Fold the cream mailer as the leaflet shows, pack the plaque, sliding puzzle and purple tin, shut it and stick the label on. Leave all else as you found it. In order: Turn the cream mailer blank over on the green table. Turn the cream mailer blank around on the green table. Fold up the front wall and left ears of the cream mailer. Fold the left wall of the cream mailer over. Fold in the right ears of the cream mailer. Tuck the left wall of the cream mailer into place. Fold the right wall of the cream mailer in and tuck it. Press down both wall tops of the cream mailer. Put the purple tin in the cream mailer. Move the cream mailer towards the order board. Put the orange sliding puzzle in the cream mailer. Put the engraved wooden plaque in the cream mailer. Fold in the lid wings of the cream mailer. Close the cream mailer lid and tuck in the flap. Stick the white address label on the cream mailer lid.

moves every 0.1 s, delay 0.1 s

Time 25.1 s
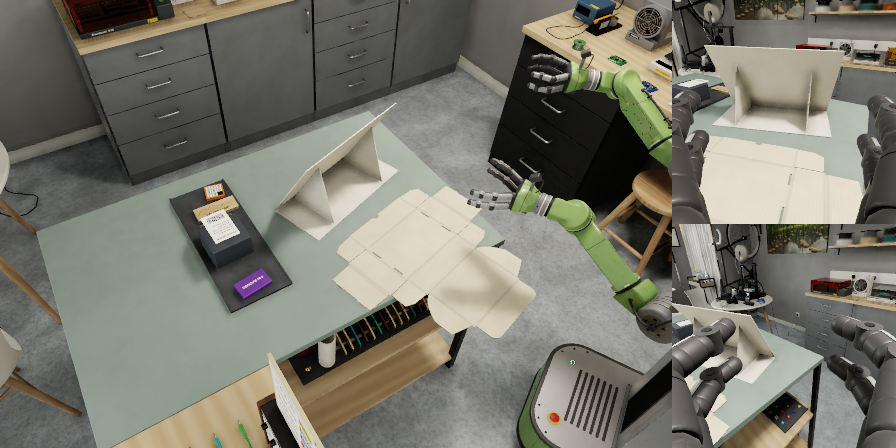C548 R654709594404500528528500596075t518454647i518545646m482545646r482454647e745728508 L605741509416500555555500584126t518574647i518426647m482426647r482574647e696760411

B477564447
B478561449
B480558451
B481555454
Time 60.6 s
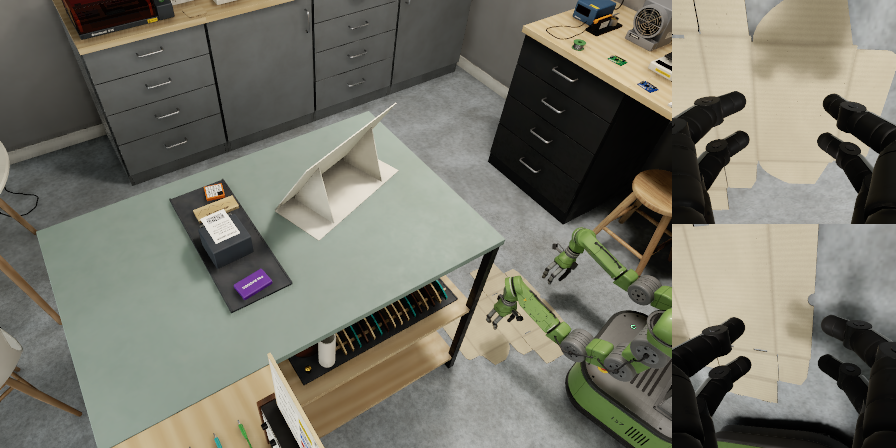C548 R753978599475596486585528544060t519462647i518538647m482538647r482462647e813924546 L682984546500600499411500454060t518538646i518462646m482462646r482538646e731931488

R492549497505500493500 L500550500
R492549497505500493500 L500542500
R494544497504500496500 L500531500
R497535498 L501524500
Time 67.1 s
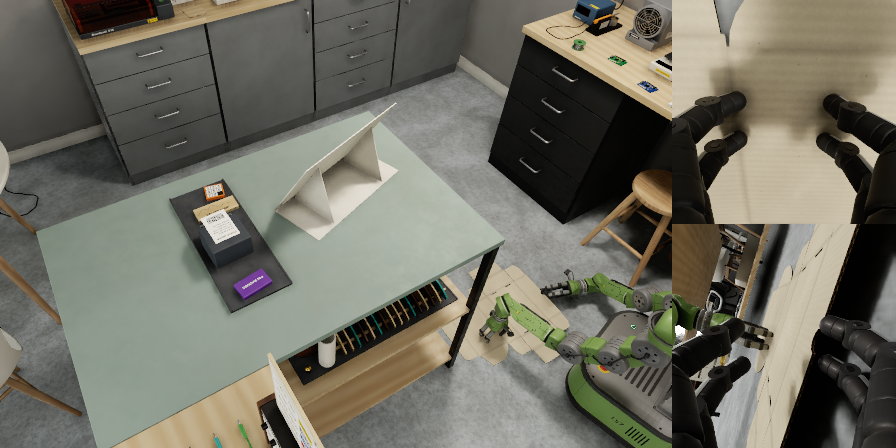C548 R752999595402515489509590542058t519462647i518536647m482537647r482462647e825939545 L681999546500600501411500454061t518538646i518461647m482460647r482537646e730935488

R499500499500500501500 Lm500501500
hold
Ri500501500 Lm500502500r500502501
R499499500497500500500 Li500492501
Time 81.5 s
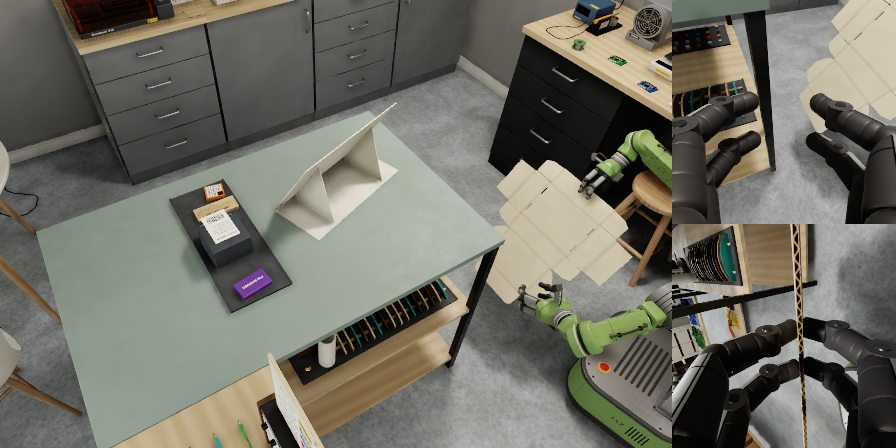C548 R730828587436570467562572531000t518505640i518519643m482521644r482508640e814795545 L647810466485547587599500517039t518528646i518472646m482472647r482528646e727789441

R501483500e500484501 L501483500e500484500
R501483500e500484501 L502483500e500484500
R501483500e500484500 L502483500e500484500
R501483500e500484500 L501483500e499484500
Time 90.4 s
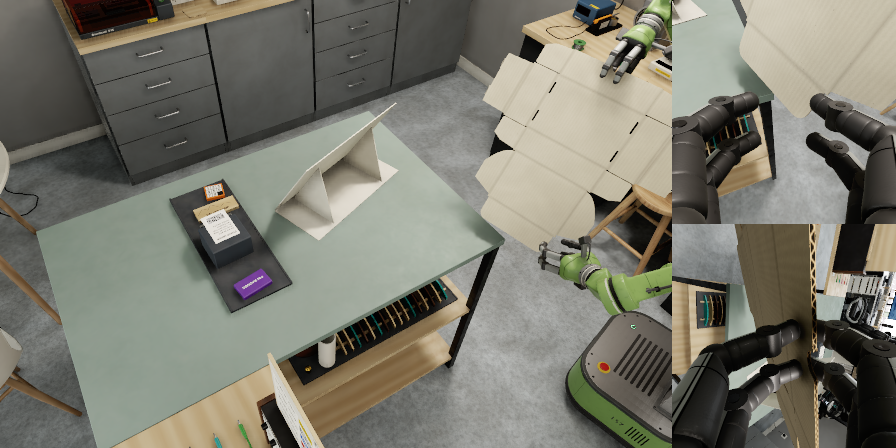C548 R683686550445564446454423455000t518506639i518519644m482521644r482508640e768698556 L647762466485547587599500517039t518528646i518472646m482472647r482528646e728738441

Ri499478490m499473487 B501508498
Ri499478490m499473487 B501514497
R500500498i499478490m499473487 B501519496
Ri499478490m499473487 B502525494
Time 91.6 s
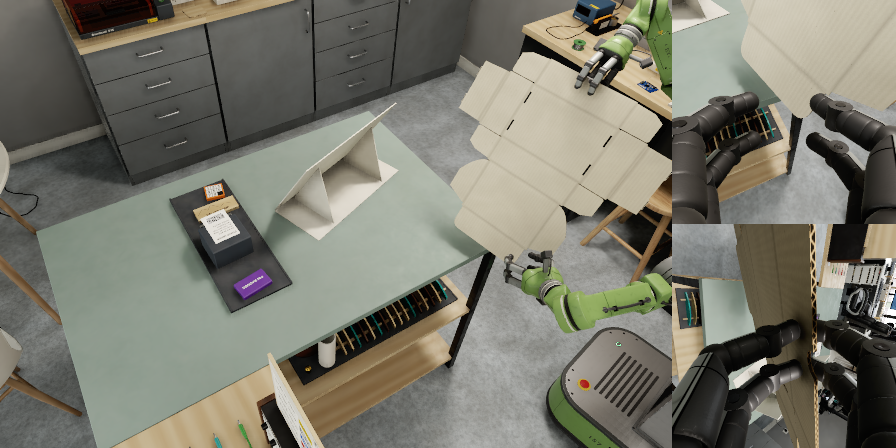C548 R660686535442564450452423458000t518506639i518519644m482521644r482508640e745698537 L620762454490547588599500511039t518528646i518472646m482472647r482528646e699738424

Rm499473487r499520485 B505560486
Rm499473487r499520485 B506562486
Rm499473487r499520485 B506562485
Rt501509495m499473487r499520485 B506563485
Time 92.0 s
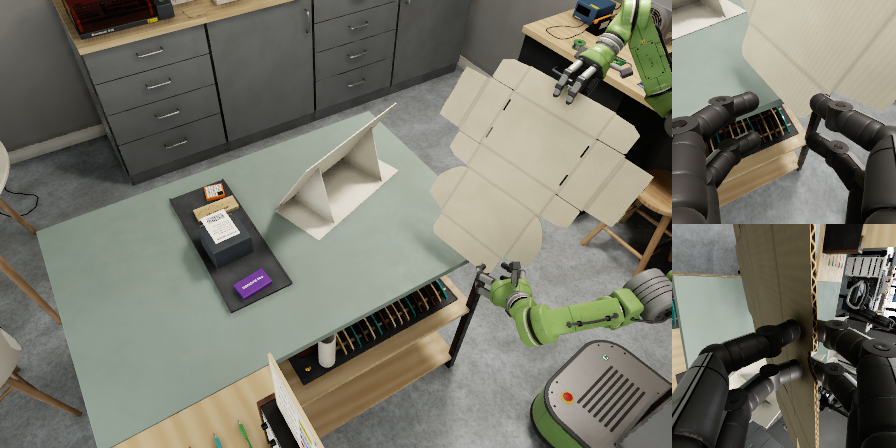C548 R643686526440564452450423460000t518506639i518519644m482521644r482508640e728698524 L600762446494547588600500507039t518528646i518472646m482472647r482528646e677738413

Rm499473487r499520485 B505563485
Ri499478489m499473487r499520485 B505563485
Rt500509494i499477489m499473487r499520485 B505562485
Ri499477489m499473487r499520485 B505560486
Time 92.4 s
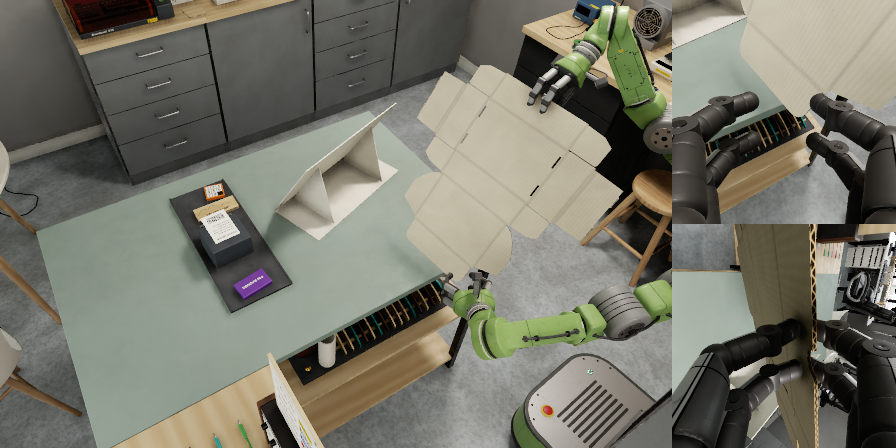C548 R625686516438564455448423462000t519506640i518519644m482521644r482508640e710698511 L578762439498547588600500502039t518528646i518472646m482472647r482528646e654738402

Ri499477489m499473487r499520485 B505558486
Ri499477489m499473487r499520485 B505556487
Ri499477489m499473487 B505554487
Ri499477489m499473487 B505550488
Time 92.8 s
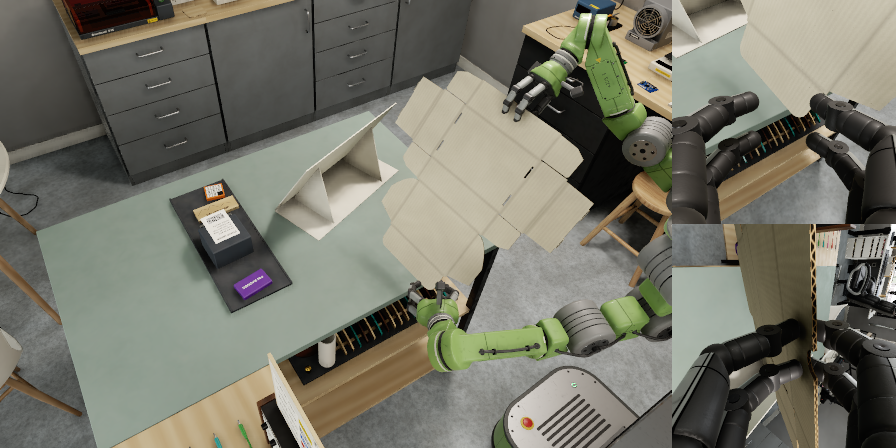C548 R608686508436564457447423464000t519506640i518519644m482521644r482508640e693698500 L557762433501547588600500498039t518528646i518472646m482472647r482528646e632738393

B504546489
B503542490
B503538491
B503533492
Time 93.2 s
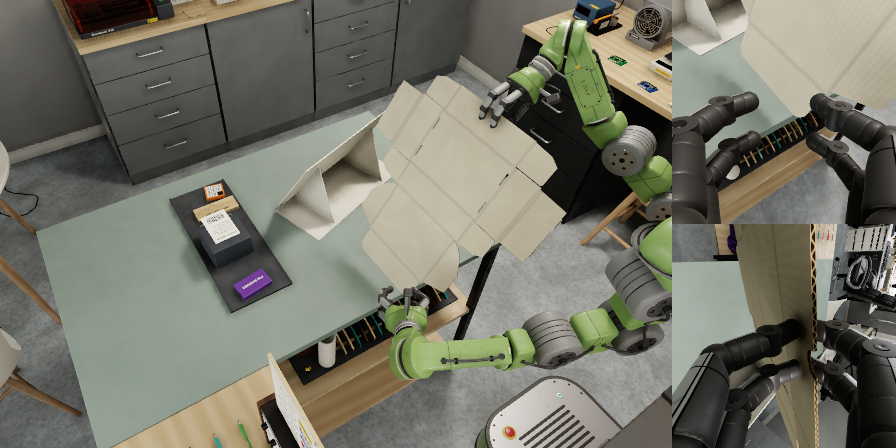C548 R593686502435564459446423466000t519506640i518519644m482521644r482508640e678698491 L540762429504547588600500495039t518528646i518472646m482472647r482528646e614738387

B502527494
B502522495
B501517496
B501511497
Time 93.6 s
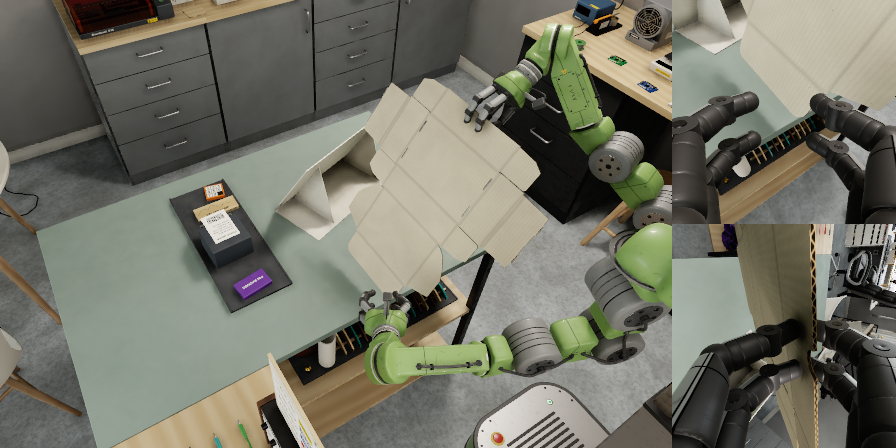C548 R584686499434564461445423467000t519506640i518519644m482521644r482508640e669698486 L530762426506547588600500493039t518528646i518472646m482472647r482528646e603738383

B500505498
hold
hold
hold
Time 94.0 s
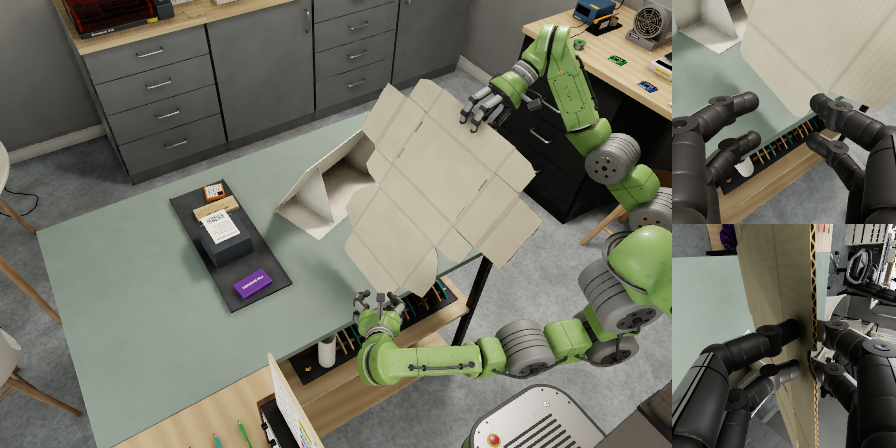C548 R582686498434564461445423467000t519506640i518519644m482521644r482508640e667698485 L528762426507547588600500493039t518528646i518472646m482472647r482528646e601738382

hold
hold
R495510498
R491521499
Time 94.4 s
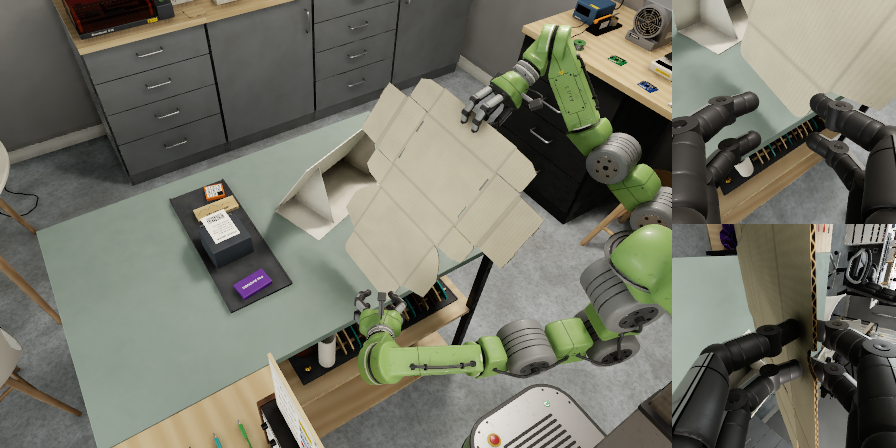C548 R583686498434564461445423467000t519506640i518519644m482521644r482508640e667698485 L528762426507547588600500493039t518528646i518472646m482472647r482528646e600738382

R494531502
R503534506
R516535512
R528534517t500508494r500519486
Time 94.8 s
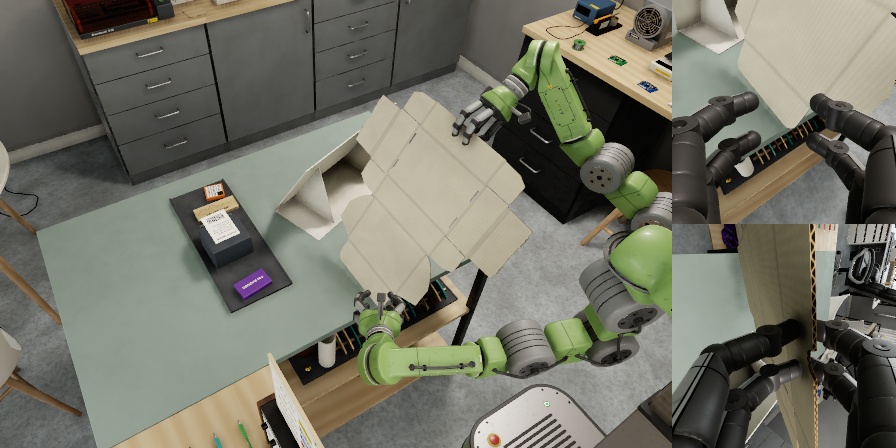C548 R580698499434564461445423467000t519506640i518519644m482521644r482508640e667706484 L528762426507547588600500493039t518528646i518472646m482472647r482528646e600738382

R534532520
R535532520499500501500
R533532519t500509494
R532534519498499502500
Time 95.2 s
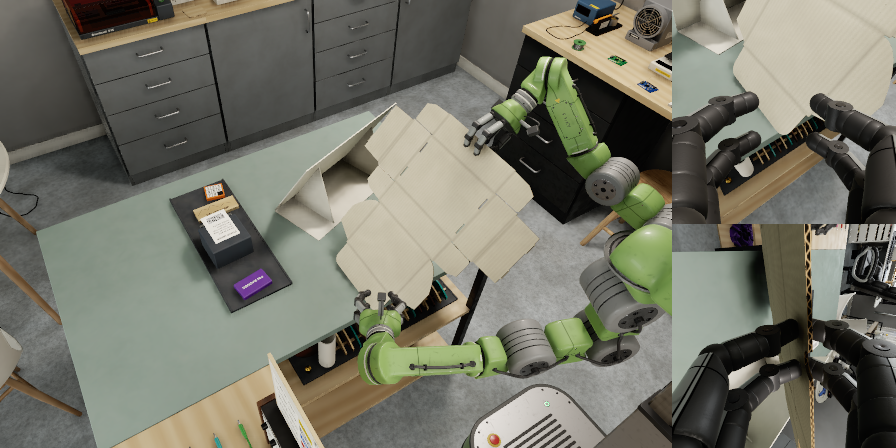C548 R592712507433563461446422468000t519505640i518518644m482521644r482508640e676719485 L528762426507547588600500493039t518528646i518472646m482472647r482528646e600738382

R530535519498499503500
R529537518497500504500
R528538517497500505500
R527540517497499505500e520529501 Le499499500
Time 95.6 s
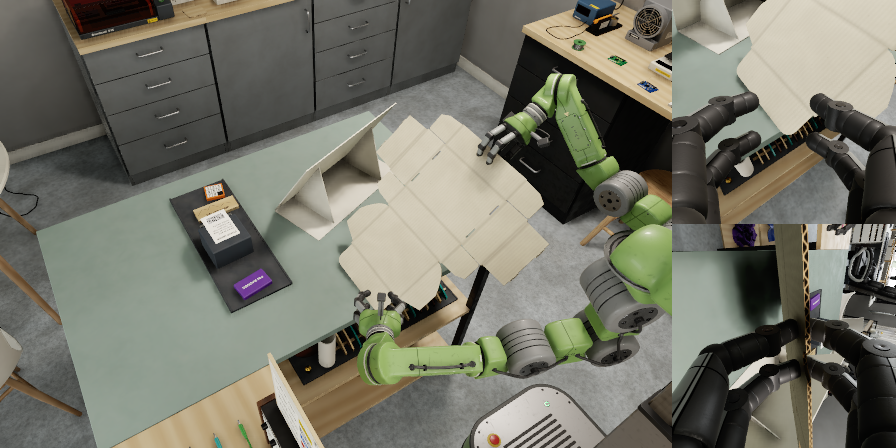C548 R604727514430559459449419470000t519505640i518518643m482521644r482508640e686730486 L528762426507547588600500493039t518528646i518472646m482472647r482528646e600738382

R525541516497499505500
R524542515496500506500
R522543514496500506500
R520545513496500506500
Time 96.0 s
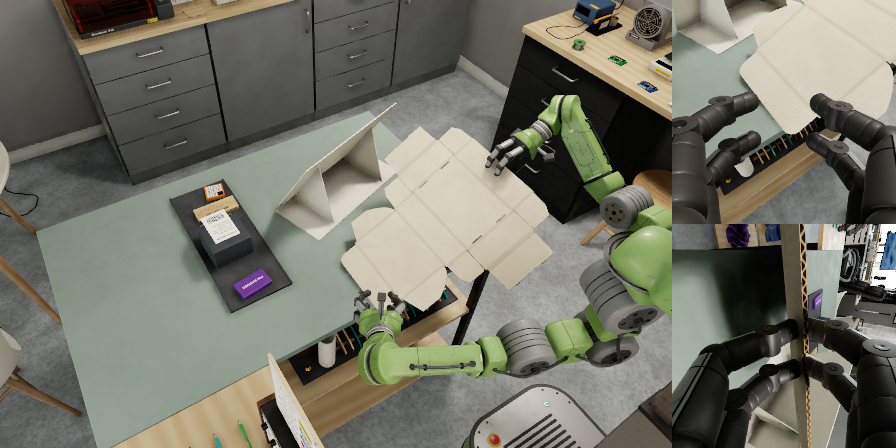C548 R615744521426550456457414474000t519505640i518518643m482520644r482508640e694742485 L528762426507547588600500493039t518528646i518472646m482472647r482528646e600738382

R518545512496500506500
R517546511497500506500
R515546510497500506500
R514547509496500506500
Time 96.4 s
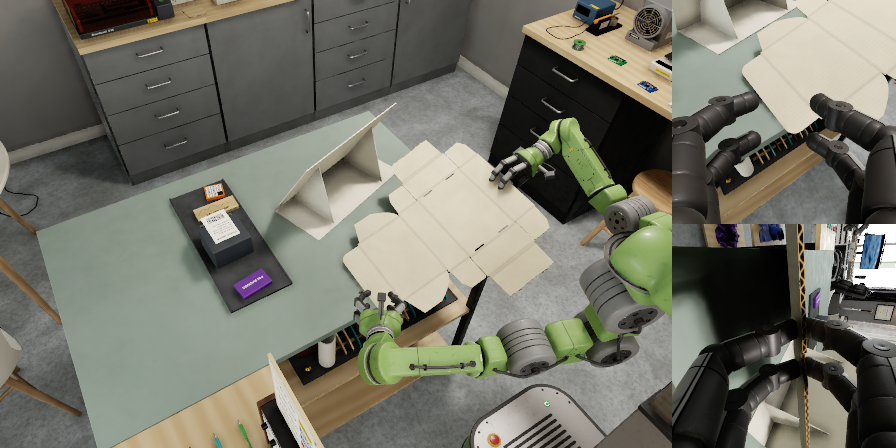C548 R622763526422541453465409479000t519505640i518518643m482520644r482508640e700750485 L528762426507547588600500493039t518528646i518472646m482472647r482528646e600738382

R512548508496500506500
R511549507497501506500
R509549504497501506500
R507547503498501505500
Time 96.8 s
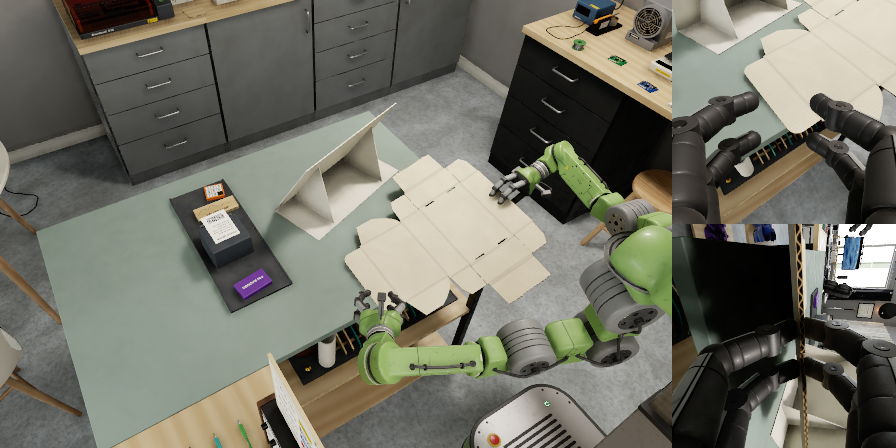C548 R627783530418530451474405485000t519505640i518518643m482520643r482508640e703755488 L528762426507547588600500493039t518528646i518472646m482472647r482528646e600738382

R505541502499500503500r500520485
R504532501499500502500t500510493
R502517500m500475488r500521484
R501506500e498492506
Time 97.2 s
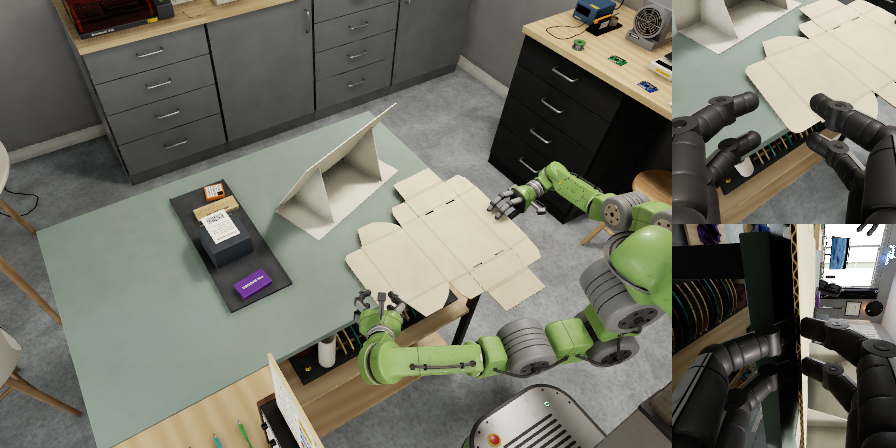C548 R629800531416522450481403489000t519505640i518518643m482520643r482507641e702753495 L528762426507547588600500493039t518528646i518472646m482472647r482528646e600738382

Ri500478490e499495503
R501499499501500500500
hold
R501499500
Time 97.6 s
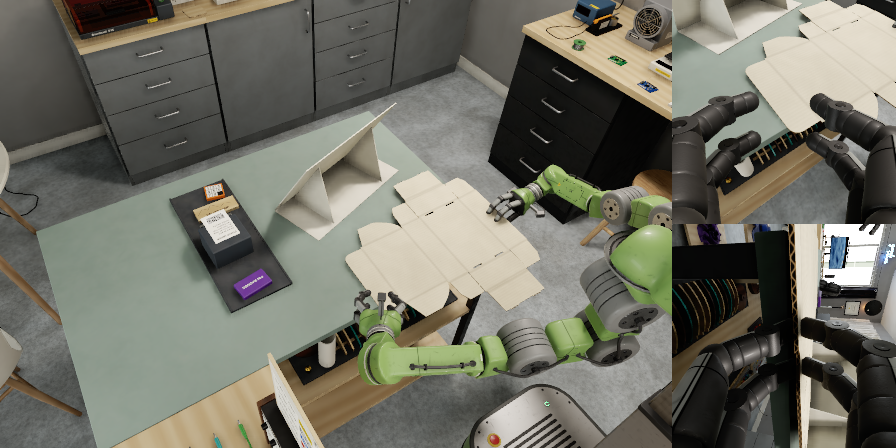C548 R629802531416522450481402489000t519505640i518518643m482520643r482507641e701751497 L528762426507547588600500493039t518528646i518472646m482472647r482528646e600738382

hold
Rt500508495i500483493m500481492r500517488
Rt500503498i500494498m500493498r500506496
Rt500499500i500501500m500501500r500499500
Rt500499500i500501500
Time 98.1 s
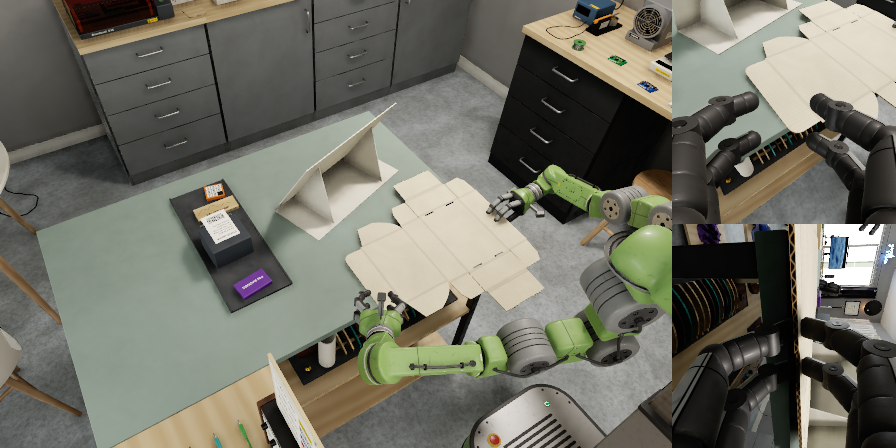C548 R629802531416522450481403489000t519504641i518519643m482520643r482506641e701751497 L528762426507547588600500493039t518528646i518472646m482472647r482528646e600738382

Rt500498500i500501500m500502500r500499500
Rt500498500i500501500m500502500r500499499
Rt500491502i500506501m500506501r500492501
Rt500482504i500511502m500509502r500478503
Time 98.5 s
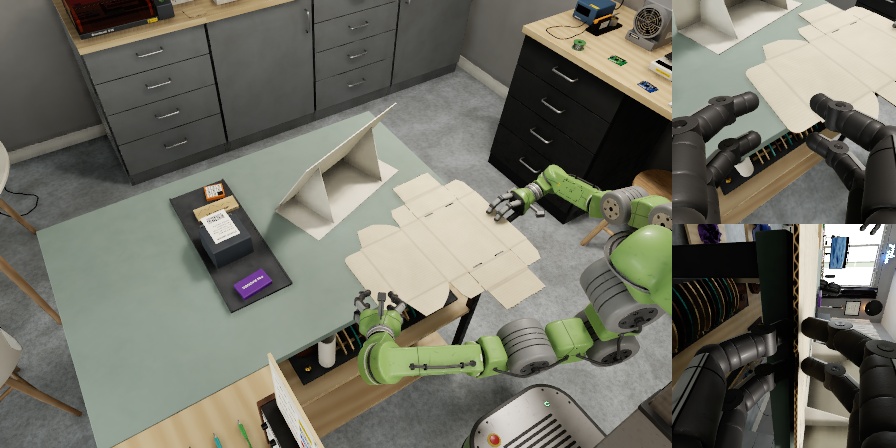C548 R629802531416523450481403489004t519502641i518521644m482522644r482503642e701751497 L528762426507547588600500493039t518528646i518472646m482472647r482528646e600738382

Rt500481504m500508502r500474504
Rt500486503i500505502r500482503
Rt500493502i500500501m500501501r500492502
Rt500496501i500498501m500498501
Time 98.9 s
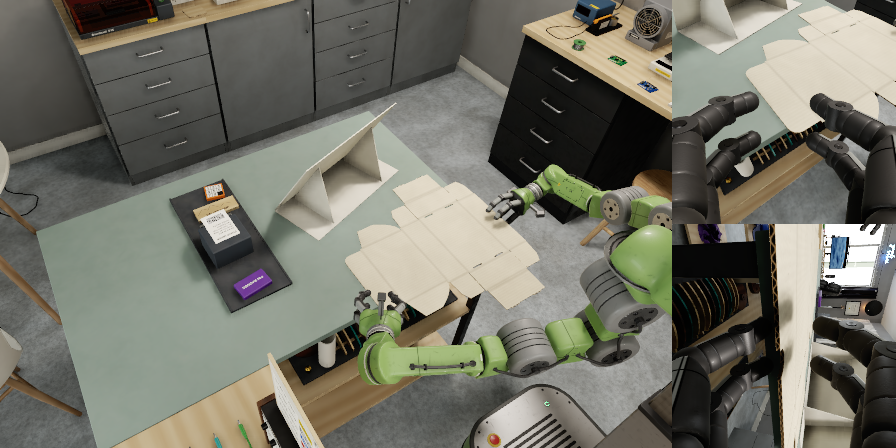C548 R629802531416523450481403488033t519482645i518531646m482531646r482480645e701751497 L528762426507547588600500493039t518528646i518472646m482472647r482528646e600738382

Ri500496501m500497501
Ri500496500m500496500
Ri500495500m500495500
R502499500i500495500m500495500 L502499502t500498500i500502500m500503500r500498500
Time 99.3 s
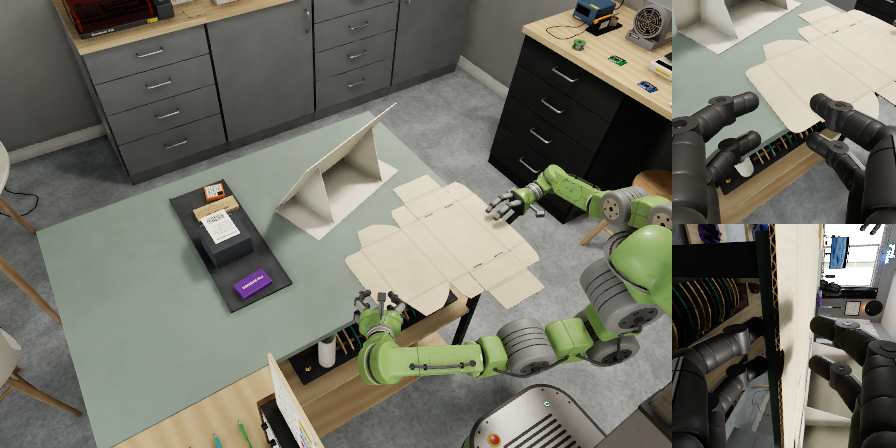C548 R629802531416523450481403488034t519478646i518528647m482529647r482478646e701751497 L528762426507547588600500493039t518528646i518472646m482472647r482528646e600738382

R509499504501501499500i500495500m500495500 L503499514500498500500t500496500i500505500m500505500r500496500e505511505
R517498508502502497500i500497500 L505499528499496500500t500496500r500496500e511517510
R526498512504504492500e515512487 L508499543499494500500t500496500i500504500m500505500r500496500e517517514
R532497515506506488500t500502500i500497500m500498500r500503500 L509498552499493500500t500496500i500504500m500505500r500496500
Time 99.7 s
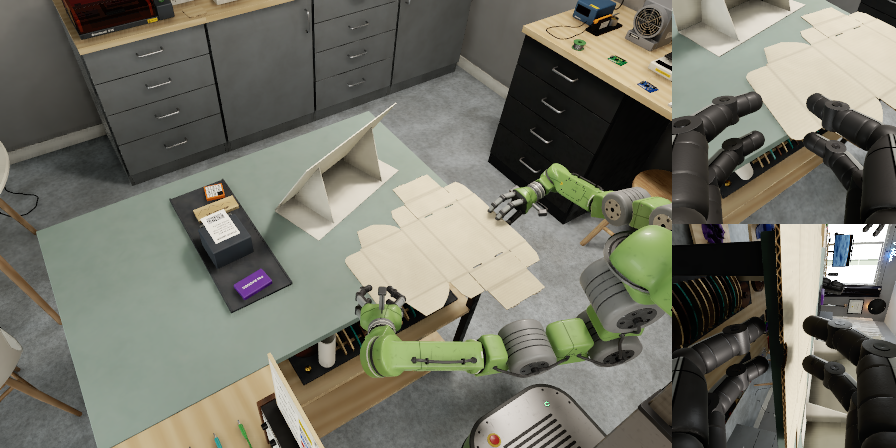C548 R632802533416525452478403488028t519478646i518522647m482523646r482478646e703752496 L529762432504548588600500495032t518524646i518476646m482476647r482525646e603741384

R538497519505505489500t500502499i500495499m500497499r500504499 L510499556499492500500t500496500i500504500r500496500
R540496523504504493500t500511497i500484495m500485495r500515495 L509498557499492500500i500504499m500505499r500496499
R541497526503503495500t500501500i500497499m500498500r500502500 L509499557499492500500t500489497i500516495m500516494r500484495
R540497527503502494500t500508498i500489496m500489497r500511497 L508499558499492500500t500498499i500503499m500503499r500497499
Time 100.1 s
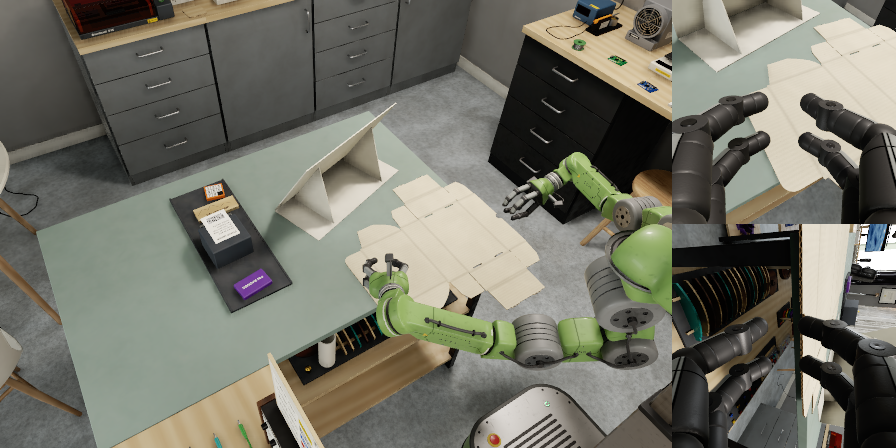C548 R647801541418540460464408483019t519482645i518516646m482518645r482483645e710755492 L533762455495550587600499506023t518520646i518480646m482481646r482520646e610746390

R540496527503502494500t500496502i500507503m500505503r500493503 L508499558499492500500t500492498i500511497m500510497r500489497
R541496525503503494500r500494502 L508499557499492500500t500505502i500493503m500491503r500507503
R541496525503503494500i500508503 L509499556499491500500
R538497523503502495500 L509498555499491501500
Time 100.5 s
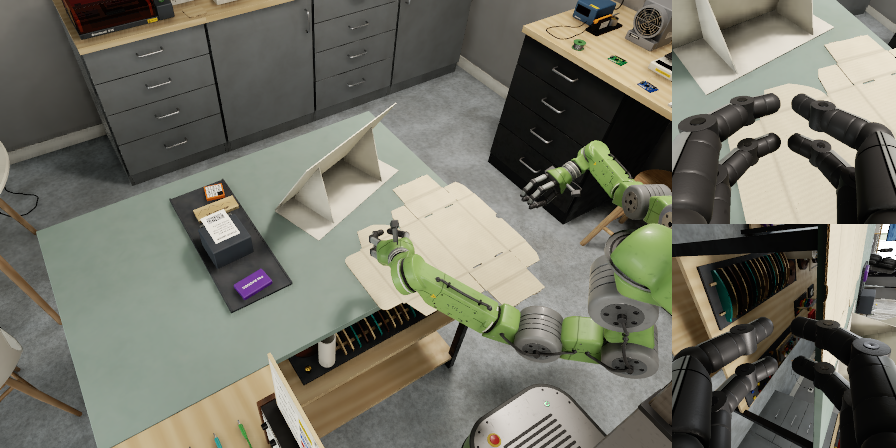C548 R664800552419548465456412481017t519483646i518515646m482516646r482484646e717749500 L536762479486552584599499517008t518513645i518489644m482490644r482511644e614747396

R524497515502501497500 L507498548499493501500
Rm500501500 L505499537499495500500
R500499499501500499500 L502500520500497500500
R499498498 L501499506
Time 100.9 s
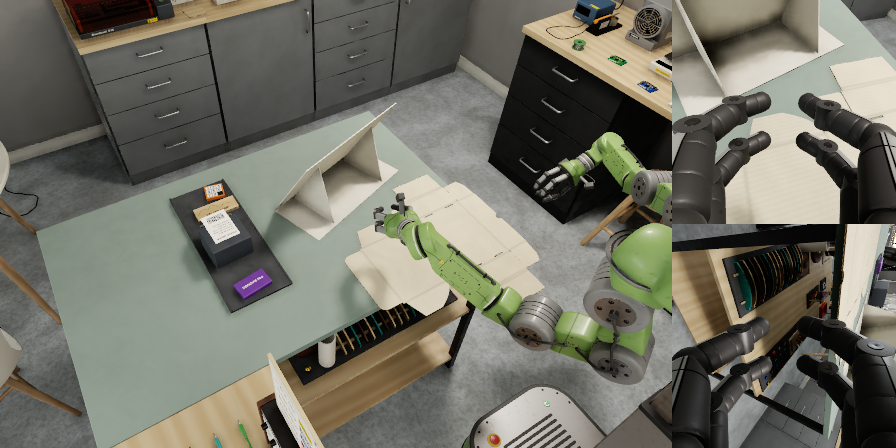C548 R675800559421552468452415480021t519481647i518519647m482518647r482481647e722743505 L539762499478553582596500526021t518519646i518482647m482481646r482519647e613747403

hold
L500499498
hold
hold
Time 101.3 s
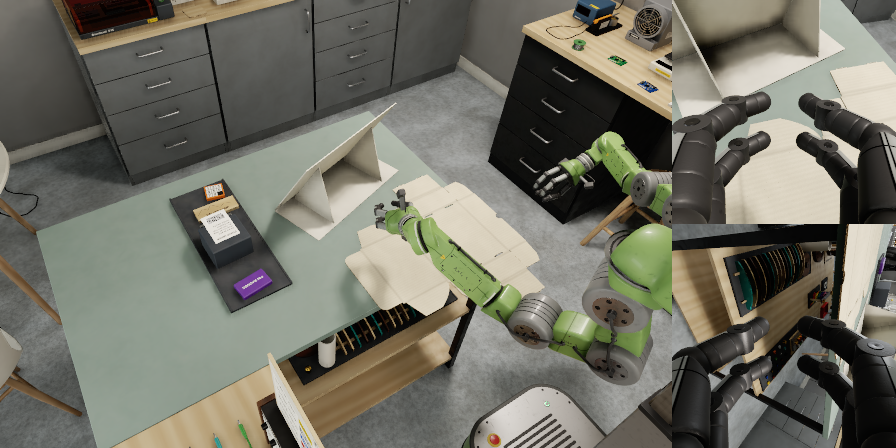C548 R675800559421553468451415480022t519481647i518519647m482519647r482481647e722743505 L539762501477553582596500528021t518519647i518482647m482481646r482519647e613747403

R499499498 L499500499
R498499498 L499500498
L499500497
hold
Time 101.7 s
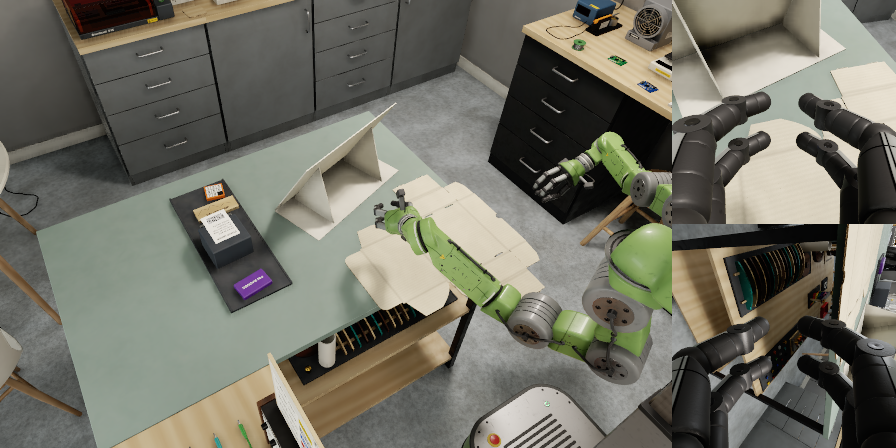C548 R674800559421553468451415480022t519481647i518519647m482519647r482481647e722743505 L539762501477553582596500527021t518519647i518482647m482481646r482519647e613747403

hold
hold
B497502500
B490508500
B480517501
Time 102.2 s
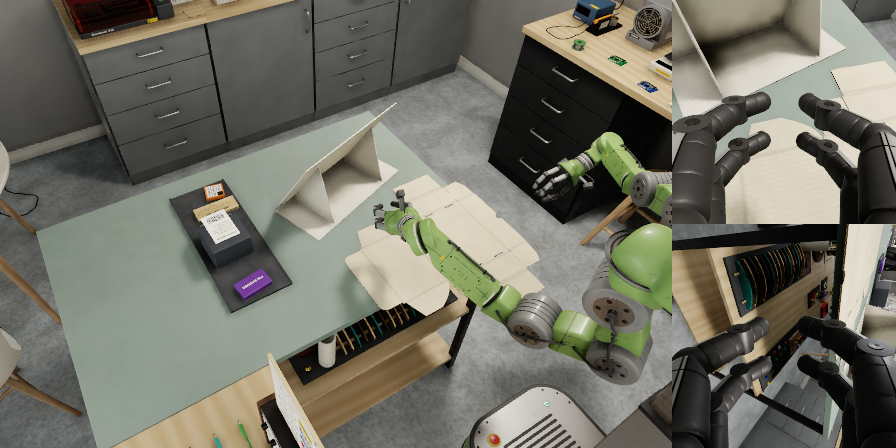C548 R674800559421553468451415480022t519481647i518519647m482519647r482481647e721743504 L539762500477553582596500527021t518519647i518482647m482481646r482519647e613747403

B470526501
B461533501
B454539501
B451541501
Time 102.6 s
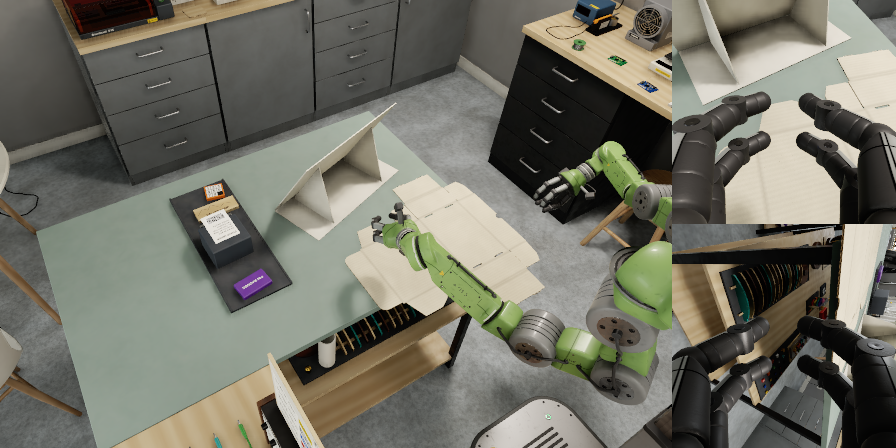C548 R672800544421553468451415480022t519481647i518519647m482519647r482481647e719744489 L536762486476553581596500528021t518519647i518482647m482481646r482519647e611747388

B452541501
B455538501
B460534501
B467528501
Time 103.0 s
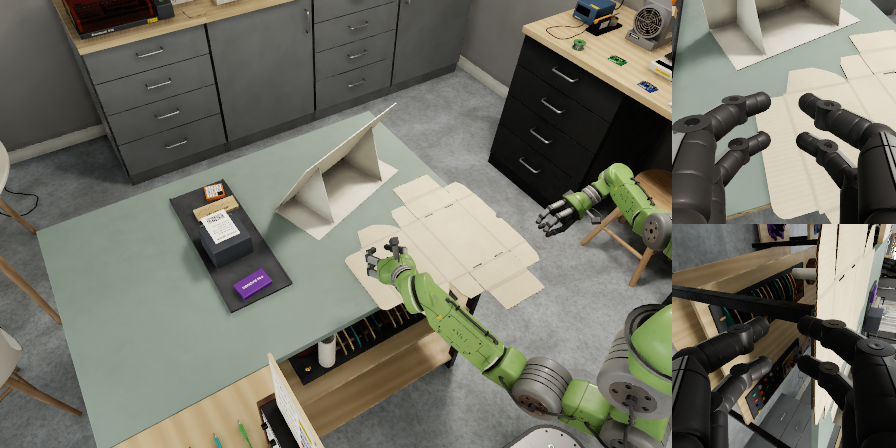C548 R666799517422553468451415479022t519481647i518519647m482519647r482481647e714743464 L531762458476553582596500528021t518519647i518482647m482481646r482519647e606747362

B476521501
B487511501
hold
hold
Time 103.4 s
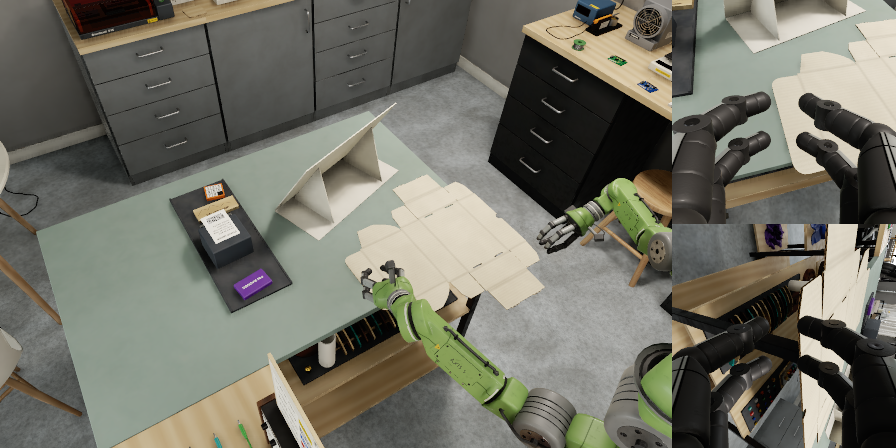C548 R663799502422553468451415479022t519481647i518519647m482519647r482481647e711743450 L528762443476552582596500528021t518519647i518482647m482481646r482519647e603747348

R502502503499500500500
hold
hold
hold
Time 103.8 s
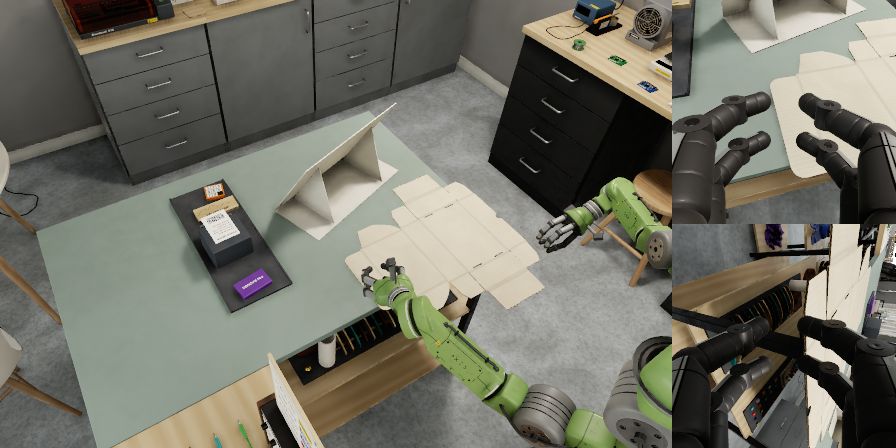C548 R664800505422553467451415480022t519481647i518519647m482519647r482481647e711743451 L529762446476553581596500528021t518519647i518482647m482481646r482519647e604747348

hold
hold
hold
hold
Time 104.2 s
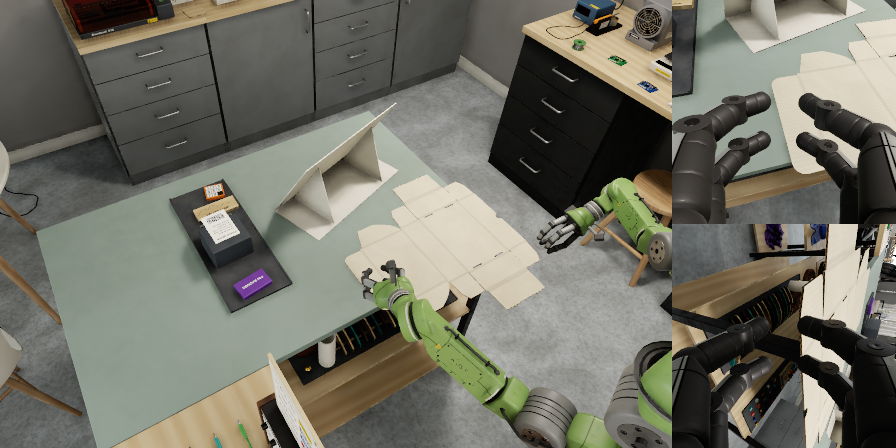C548 R664799504422553467451415479022t519481647i518519647m482519647r482481647e711743450 L529762444476553581596500528021t518519647i518482647m482481646r482519647e604747348

R489501496
R478503493500499500500
R472502489
R472499488
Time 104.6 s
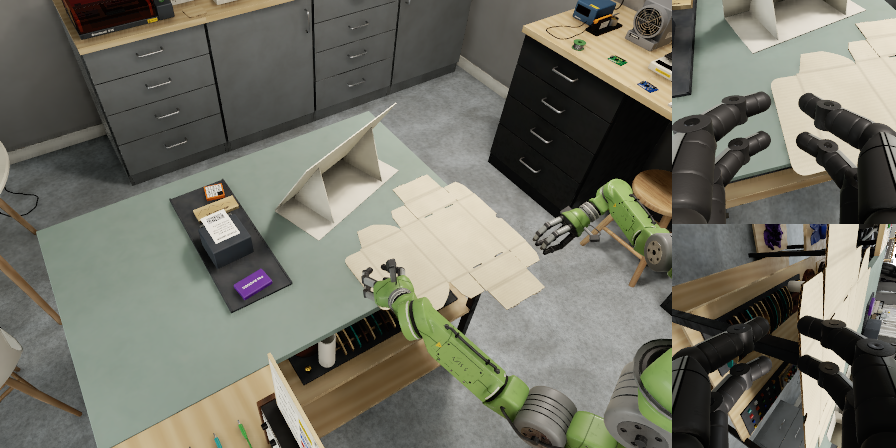C548 R659801503422553467451415480022t519481647i518519647m482519647r482481647e709744450 L529762445476553581596500528021t518519647i518482647m482481646r482519647e604747348

R477499488
R483497491t500501500i500499500m500499500r500501500
R491493494t500504499i500493498m500494498r500506498
R498490497t500502500i500498500m500498500r500502500
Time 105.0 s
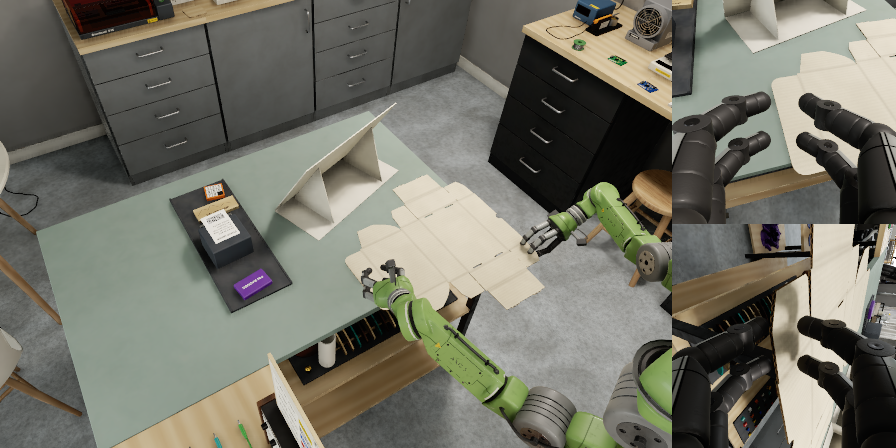C548 R649801499422553466451415479021t519481647i518519647m482519647r482481647e704748445 L529762445476553581596500528021t518519647i518482647m482481646r482519647e604747348

R501493498
hold
hold
Rt500503500i500497500m500497500r500503500
